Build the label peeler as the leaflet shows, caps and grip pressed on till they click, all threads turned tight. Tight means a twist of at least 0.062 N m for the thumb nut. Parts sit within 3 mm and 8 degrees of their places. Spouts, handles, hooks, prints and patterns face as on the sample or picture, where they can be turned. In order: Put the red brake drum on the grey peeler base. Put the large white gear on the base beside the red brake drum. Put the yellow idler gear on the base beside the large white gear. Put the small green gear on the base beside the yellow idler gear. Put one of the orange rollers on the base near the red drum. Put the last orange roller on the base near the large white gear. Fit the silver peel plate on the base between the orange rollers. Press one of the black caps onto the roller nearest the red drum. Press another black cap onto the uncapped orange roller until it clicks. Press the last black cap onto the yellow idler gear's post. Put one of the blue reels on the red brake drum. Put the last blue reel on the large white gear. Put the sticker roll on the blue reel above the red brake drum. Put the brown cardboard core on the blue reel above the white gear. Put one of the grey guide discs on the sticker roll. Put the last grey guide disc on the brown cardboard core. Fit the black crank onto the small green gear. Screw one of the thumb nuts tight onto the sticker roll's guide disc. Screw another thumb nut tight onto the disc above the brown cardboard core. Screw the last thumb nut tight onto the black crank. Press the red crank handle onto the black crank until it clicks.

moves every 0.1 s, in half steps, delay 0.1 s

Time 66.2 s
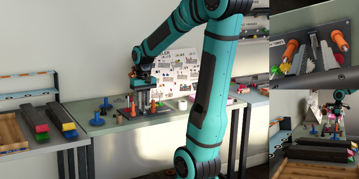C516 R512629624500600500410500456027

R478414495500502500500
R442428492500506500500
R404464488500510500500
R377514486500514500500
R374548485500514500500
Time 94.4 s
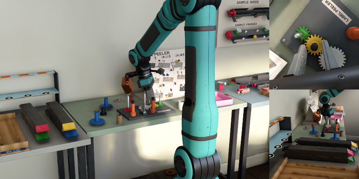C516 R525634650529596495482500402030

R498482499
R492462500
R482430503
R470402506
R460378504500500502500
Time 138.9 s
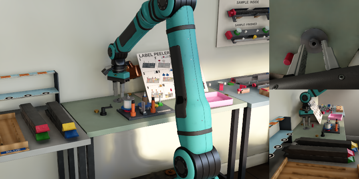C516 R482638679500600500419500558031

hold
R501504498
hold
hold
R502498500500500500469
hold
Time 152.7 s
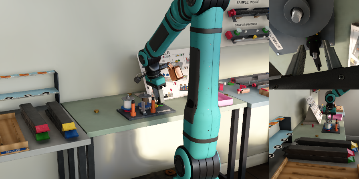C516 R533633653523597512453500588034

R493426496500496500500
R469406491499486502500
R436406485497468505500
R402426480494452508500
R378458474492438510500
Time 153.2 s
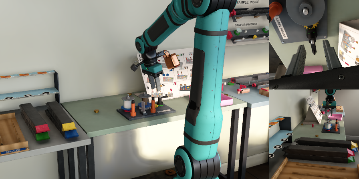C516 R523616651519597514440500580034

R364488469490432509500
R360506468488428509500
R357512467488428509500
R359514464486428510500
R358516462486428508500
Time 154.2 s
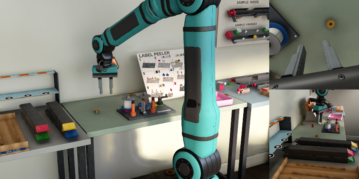C516 R464622637501600503401502487034

R451564486494474501500
R480552493497488503500
R495534497
hold
hold
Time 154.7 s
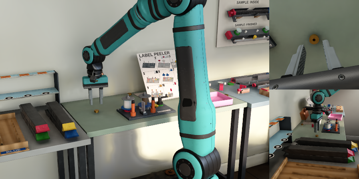C516 R457632635500600500403500475034

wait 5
R504498499
hold
hold
R501496498
hold
R501498498
R501506498
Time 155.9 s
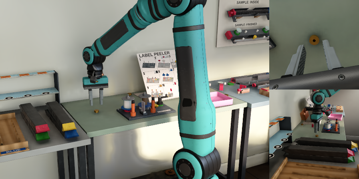C516 R457632635500600500403500476034

R501516498
R501530498
R501538498
R501536498
R501526498
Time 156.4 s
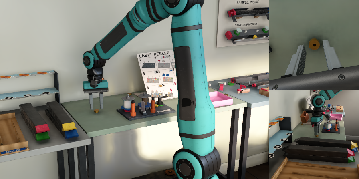C516 R457638635500600500403500476034

hold
R502504500
hold
hold
R501498498500500500481
hold
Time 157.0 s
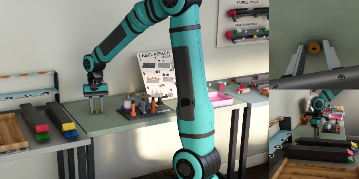C516 R457641635500600500403500476034

hold
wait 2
R502496500500500500492
R502490500
R506478499500498500500
R520460499500490500500
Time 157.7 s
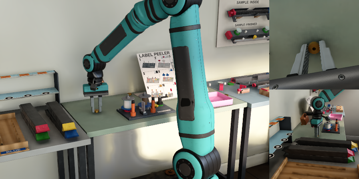C516 R457640635500600500403500475021

R545440499500478500500
R574426498500466500500
R598418497500456500500
R613418496500450500500
R619420496500446500500
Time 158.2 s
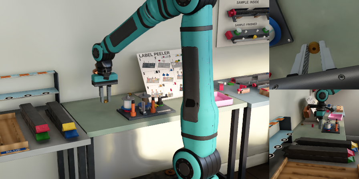C516 R471627635500600500411500455021

R614430495500448500500
R602444496500452498500
R580468498500464498500
R551492499500476498500
R527506499
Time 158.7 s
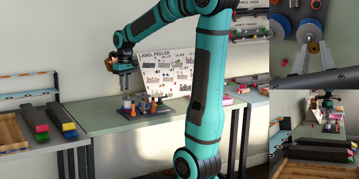C516 R493615634500600500433500426021

hold
hold
hold
R500504498
R500508500
R500512500
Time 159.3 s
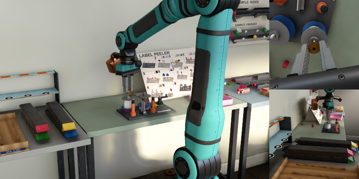C516 R494617634501600499434500425021

R502512500
R501512498
R501512498
hold
hold
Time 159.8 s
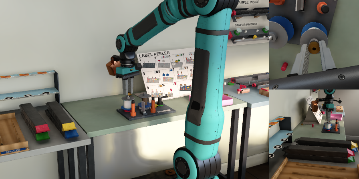C516 R494620635501600500434500425021

hold
hold
hold
R501500498
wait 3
R501500498500506500500
R501500498500544500500
R500500498502586500500
R500500498502618500500
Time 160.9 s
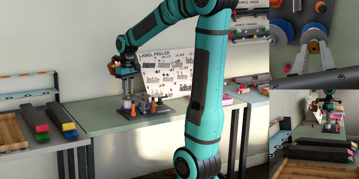C516 R494620634500600500424500434021

R500500498502628500500
R500500498500630500500
R500500498500630500500
R500500498500630500500
R500500498502632500500
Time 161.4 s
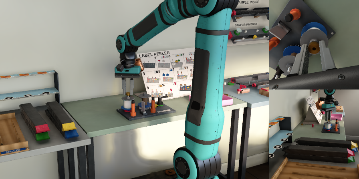C516 R494620635500600500406500534021

R500500498502632500500
R500500498500632500500
R500500498500630500500
R500500498500630500500
R500500498500630500500
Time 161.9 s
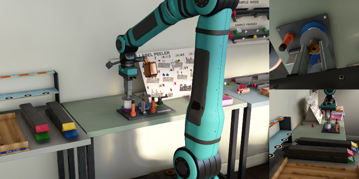C516 R495620634501600500477500597021

R500500498500630500500
R500500498500630500500
R500500498500624500500
R500500498500588502500
hold
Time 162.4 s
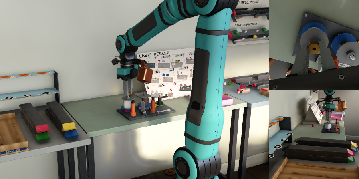C516 R495620634501600500564500577021

hold
R500500498500502500500
hold
hold
R501498498
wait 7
R501498498500500500510
R501498498500500500508
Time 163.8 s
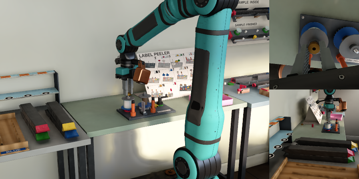C516 R495620634500600500568500573021

hold
R500498500500472500500
R500500500500426500500
R500500500500386500500
R500500498500368500500
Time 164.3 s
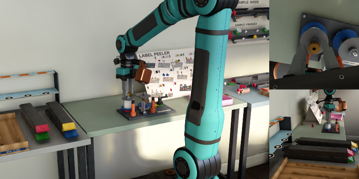C516 R494620634500600500556500583029

R500498498500364500500
R500498498500364500500
R501498498500364500500
R501498498500364500500
R501498498500364500500
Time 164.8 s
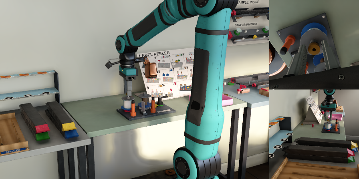C516 R494620634501600500449501586029

R502496500500364502500
R502496500500364502500
R502498500500364502500
R501498498500364500500
R500498498500364500500
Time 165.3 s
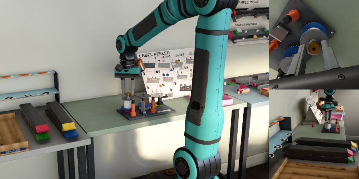C516 R494620634500600500400500499029

R500498498500364500500
R502498500500364500500
R502498500500366500500
R502498500498366500500
R501498498498364500500
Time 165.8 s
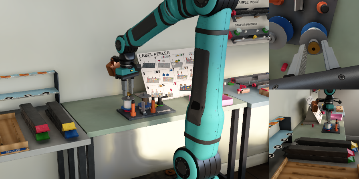C516 R494620634501600500450501413029

R501498498498364500500
R501498498500364502500
R500498500499364502500
R500498500498364500500
R500498500500364500500
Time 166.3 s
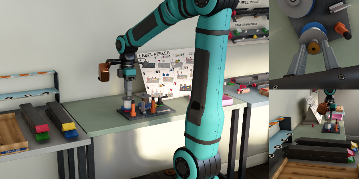C516 R494620634500600500550500413029

R501498498500364500500
R501496498500364500500
R502496500500364498500
R500498500500364500500
R501498498500394500500
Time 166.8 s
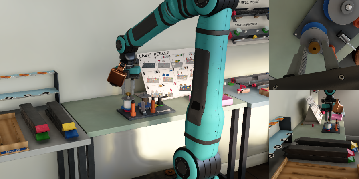C516 R494620634500600500600500499029

R501498498500438500500
hold
hold
hold
R500498500500500500486
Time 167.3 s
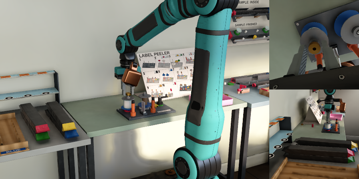C516 R494620634500600500593500536029

hold
R502500500
hold
R500500500500512500500
R500500500500552500492
R500500500500596500500
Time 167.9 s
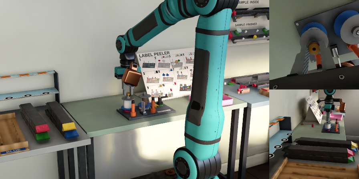C516 R494620635500600500595500533022

R500500500500626500500
R500500500500634500500
R500500500500636500500
R500500500502638500500
R500500500502638500500
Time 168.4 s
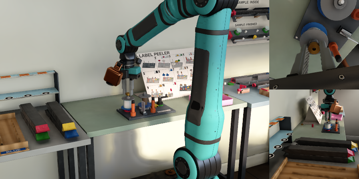C516 R495620635501600499588499452021

R500500500502638500500
R500500500502638500500
R500498500502638500500
R500498500502638500500
R500498500502636500500
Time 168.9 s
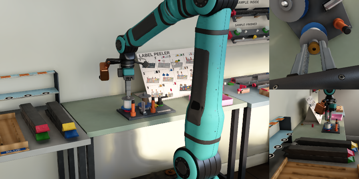C516 R495620634501600499492499400021

R500498500502636500500
R500498500502638500500
R500498500504638499500
R500498500504638499500
R500498500502638500500
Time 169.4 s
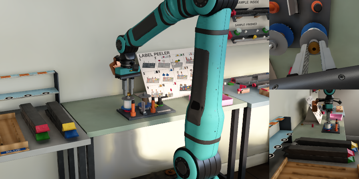C516 R494620634500600499415500447021

R500498500502638500500
R500498500502638500500
R500498500501636498500
R500498500500636498500
R500498500500638500500
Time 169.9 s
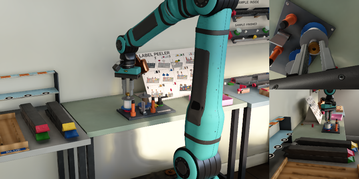C516 R494620635500600500417500555021

R500498500500638500500
R500498500500638500500
R500498500500638500500
R500498500500638500500
R500498500500638500500
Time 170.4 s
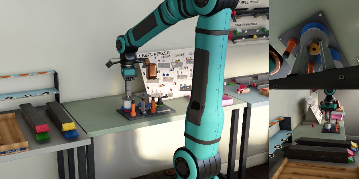C516 R494620635500600500506500600021

R500498500500626500500
R500498500500586500500
R500498500500542500500
hold
hold
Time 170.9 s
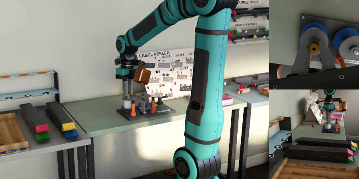C516 R495620634500600500568500574021

R500498500500502500510
R500498500500502500508
hold
R501498498500472500500
R501498498500426500500
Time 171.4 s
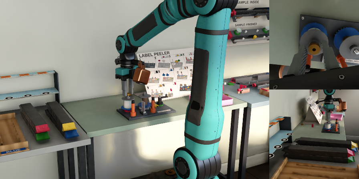C516 R494620635500600500568500573029

R501498498500386500500
R501498498500368500500
R501498498500364500500
R501498498500364500500
R500498500500364500500
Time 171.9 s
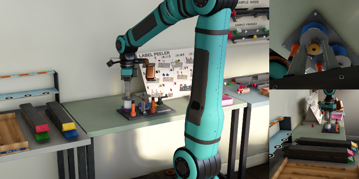C516 R494620635501600500488501599029

R500498500500364502500
R500498500500364502500
R501496498500364500500
R501496498500364500500
R501498498500364500500
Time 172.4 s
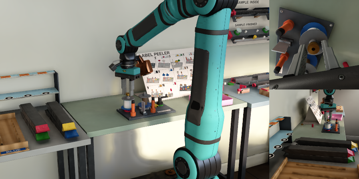C516 R494620635501600500408501540029

R501498498500364502500
R501498498500364502500
R502498500500364500500
R502498500500364500500
R502498500500364500500
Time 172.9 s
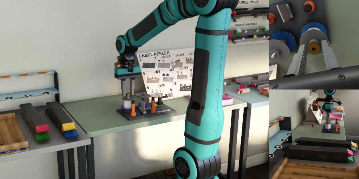C516 R494620635501600500419501441029

R501498498498364500500
R501498498498364500500
R500498500498364500500
R500498500498364500500
R500498500500364500500
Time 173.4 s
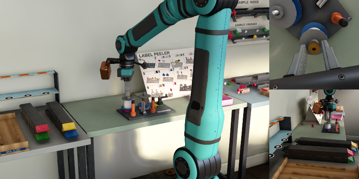C516 R494620635501600500510500401029

R501498498500364500500
R501498498498364500500
R501496498498364500500
R500498500498364500500
R502498500500364500500
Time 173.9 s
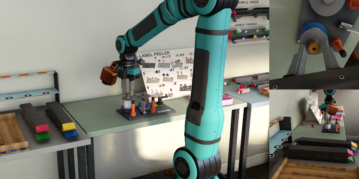C516 R494620635501600500586499450029

R502498500500366500500
R501498498500394500500
R500498498500438500500
hold
hold
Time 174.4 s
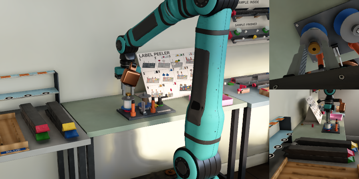C516 R494620635500600500593500536029

hold
R502496500500500500486
hold
hold
hold
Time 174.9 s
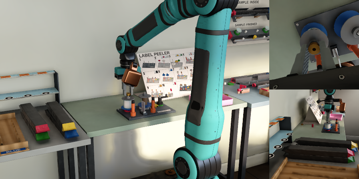C516 R494620635500600500593500536022

R501498498500512500492
R501498498500552500500
R501498498500596500500
R501498498500624500500
R501498498500634500500
R501496498500636500500
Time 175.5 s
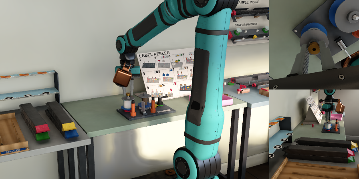C516 R495620635500600500598500481021

R500496498500636500500
R500496498500636500500
R500496498502636500500
R500496498502636500500
R500496500502636500500
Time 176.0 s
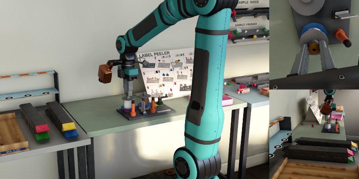C516 R495620635501600500533500406021

R500496500502636501500
R500496500502636501500
R500496500502636500500
R500496500502636500500
R500496500502636500500
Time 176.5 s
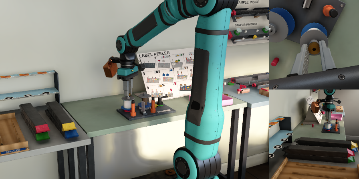C516 R495620634500600499435500424021

R500496500502636500500
R500496500502636500500
R500496500502636500500
R500496500501636498500
R500496500501636498500
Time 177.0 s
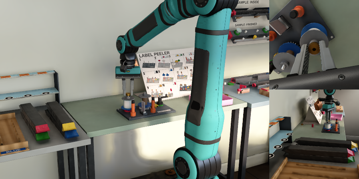C516 R494620634500600499402500518021

R502496500501634498500
R502496500501634498500
R502496500500636500500
R502496500500636500500
R502496500500636500500
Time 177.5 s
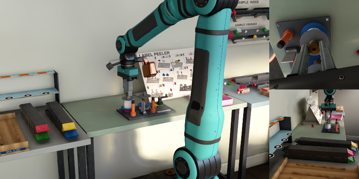C516 R494620634500600500465500594021

R502496500500628498500
R502496500500602500500
R502496500500572500500
R502496500500552500500
R502496500500546500500
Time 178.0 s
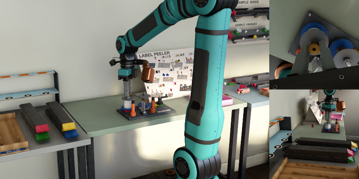C516 R494620635500600500543500590021

R502496500500544500500
R502496500500542500500
R502496500500528500500
hold
hold
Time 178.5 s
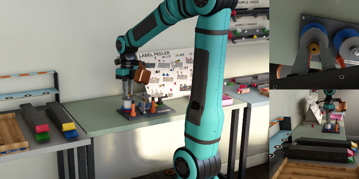C516 R494620635500600500568500573021

hold
R502496500500500500510
R502496500500500500508
hold
hold
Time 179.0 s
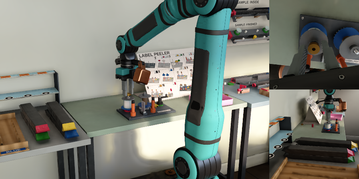C516 R495620635500600500568500573029

R501498498500492500500
R501498498500454500500
R501498498500410500500
R500498498500376500500
R500498498500366500500
R500498498500364500500
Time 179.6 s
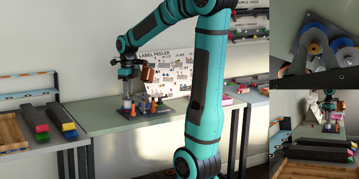C516 R494620635500600499521500598029

R501498498500364500500
R502498500500364500500
R502498500500364500500
R502498500500364502500
R501498498500364502500
